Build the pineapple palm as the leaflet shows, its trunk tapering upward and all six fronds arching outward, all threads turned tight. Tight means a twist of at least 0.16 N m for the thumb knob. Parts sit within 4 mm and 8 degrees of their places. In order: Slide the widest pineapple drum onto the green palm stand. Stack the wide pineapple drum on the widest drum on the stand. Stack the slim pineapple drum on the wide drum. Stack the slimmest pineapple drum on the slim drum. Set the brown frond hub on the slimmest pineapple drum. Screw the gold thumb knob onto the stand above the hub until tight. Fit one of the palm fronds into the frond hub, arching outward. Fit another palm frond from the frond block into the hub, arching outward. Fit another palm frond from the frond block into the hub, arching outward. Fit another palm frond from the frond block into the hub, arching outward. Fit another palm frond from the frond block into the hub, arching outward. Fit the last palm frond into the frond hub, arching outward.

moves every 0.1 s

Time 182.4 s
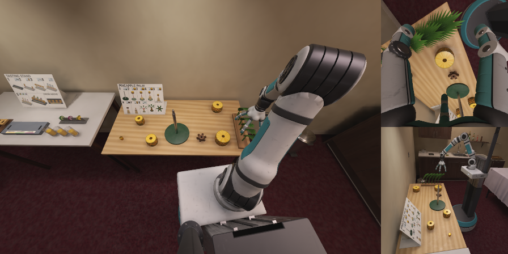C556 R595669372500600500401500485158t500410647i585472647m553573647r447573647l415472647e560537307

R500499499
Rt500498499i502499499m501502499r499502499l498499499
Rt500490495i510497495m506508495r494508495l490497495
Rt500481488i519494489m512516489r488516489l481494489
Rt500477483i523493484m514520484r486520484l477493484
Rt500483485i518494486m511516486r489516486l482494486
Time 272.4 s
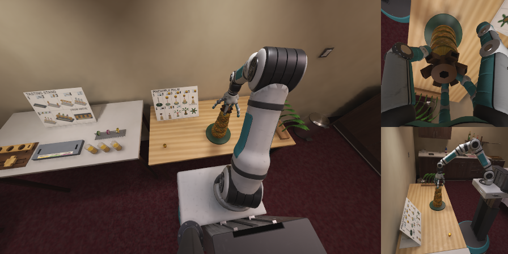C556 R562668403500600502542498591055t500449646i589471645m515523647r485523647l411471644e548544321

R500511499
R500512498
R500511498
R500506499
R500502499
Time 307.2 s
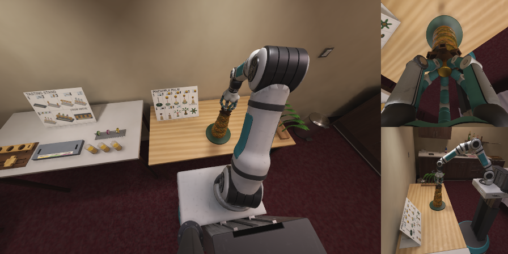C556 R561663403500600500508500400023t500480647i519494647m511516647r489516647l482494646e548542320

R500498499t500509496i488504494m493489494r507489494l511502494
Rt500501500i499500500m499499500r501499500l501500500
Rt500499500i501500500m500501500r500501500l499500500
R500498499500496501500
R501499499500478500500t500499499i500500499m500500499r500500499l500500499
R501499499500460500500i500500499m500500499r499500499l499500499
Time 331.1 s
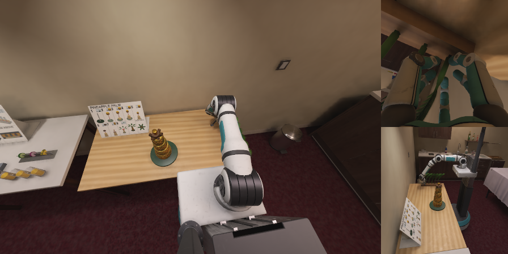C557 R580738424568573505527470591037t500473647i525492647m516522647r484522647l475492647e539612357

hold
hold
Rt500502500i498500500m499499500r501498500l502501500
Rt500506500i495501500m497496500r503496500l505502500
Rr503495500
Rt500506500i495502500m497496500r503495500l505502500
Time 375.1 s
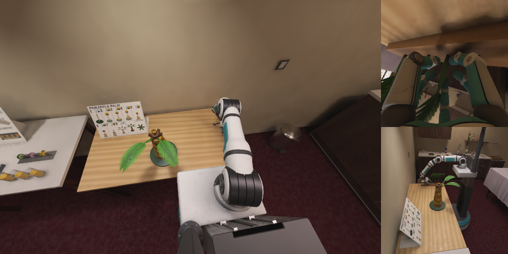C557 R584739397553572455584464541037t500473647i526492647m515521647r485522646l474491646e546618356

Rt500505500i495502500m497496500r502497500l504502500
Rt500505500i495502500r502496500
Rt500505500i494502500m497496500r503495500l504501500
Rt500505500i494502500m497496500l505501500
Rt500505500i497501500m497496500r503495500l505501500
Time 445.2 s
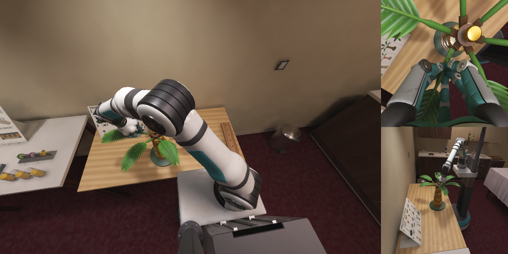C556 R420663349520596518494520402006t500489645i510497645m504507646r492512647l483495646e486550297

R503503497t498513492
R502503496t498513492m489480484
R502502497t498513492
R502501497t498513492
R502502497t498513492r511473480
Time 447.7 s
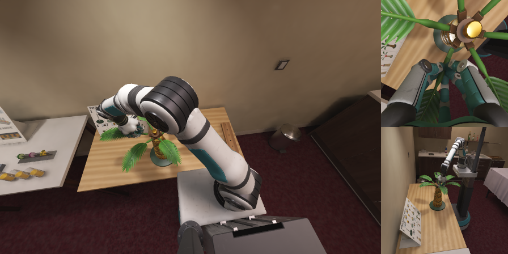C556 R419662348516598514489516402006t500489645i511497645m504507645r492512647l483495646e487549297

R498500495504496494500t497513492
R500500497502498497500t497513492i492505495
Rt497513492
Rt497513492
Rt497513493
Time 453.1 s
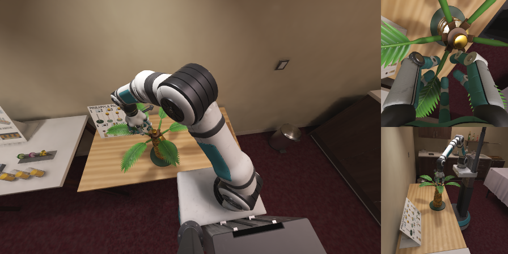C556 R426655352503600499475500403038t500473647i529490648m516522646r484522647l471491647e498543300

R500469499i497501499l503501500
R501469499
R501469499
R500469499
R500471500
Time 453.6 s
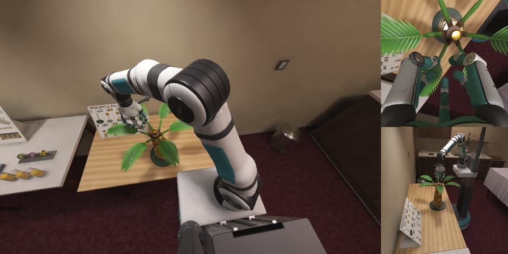C556 R426638352503600499475500403038t500473647i526491647m516522646r484522647l474492647e502539296

R501478499
R501486499
hold
R502498499
hold
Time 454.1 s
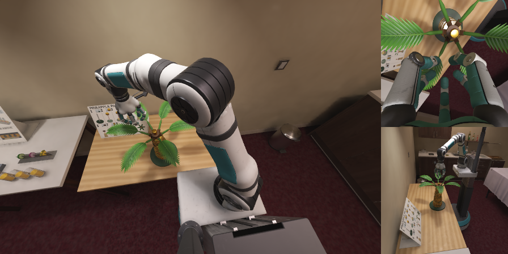C556 R426632352503600499475500403038t500473647i526491647m516522646r484522647l474492647e503538295

hold
hold
hold
hold
hold
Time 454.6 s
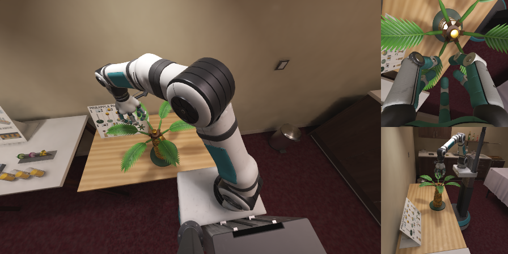C556 R426632352503600499475500403038t500473647i526491647m516522646r484522647l474492647e503538295

hold
hold
hold
hold
hold
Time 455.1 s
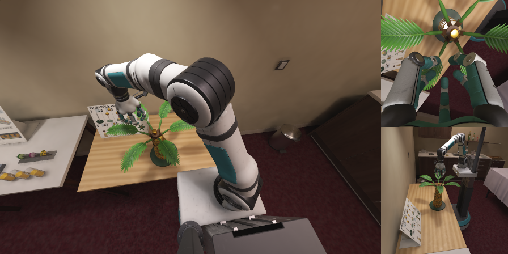C556 R426632352503600499475500403038t500473647i526491647m516522646r484522647l474492647e503538295

done
